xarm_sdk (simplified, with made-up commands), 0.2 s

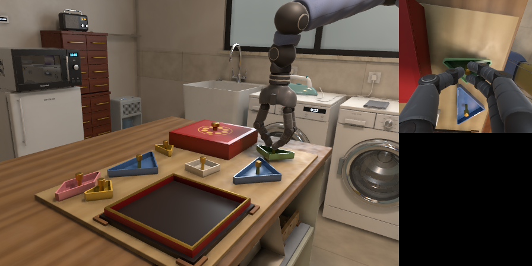R 642 -329 67, 0 0 -100, -100 4 0, 3, tips 0 -13 176, 15 13 178, -15 11 178. Camera 398 580 352, 47 -84 -28, -87 -49 3
arm.set_servo_cartesian([641.7, -329.3, 67.1, 179.9, 0.1, -92.0])
arm.set_gripper_position(16)
arm.move_thumb(0.0, -13.4, 176.3)
arm.move_index(15.2, 12.9, 177.5)
arm.move_middle(-15.2, 11.2, 177.8)

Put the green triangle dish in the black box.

arm.set_servo_cartesian([644.0, -321.7, 92.4, 179.9, 0.1, -103.9])
arm.set_gripper_position(3)
arm.move_thumb(0.0, -11.4, 175.5)
arm.move_index(15.2, 10.8, 176.6)
arm.move_middle(-15.2, 10.8, 177.8)
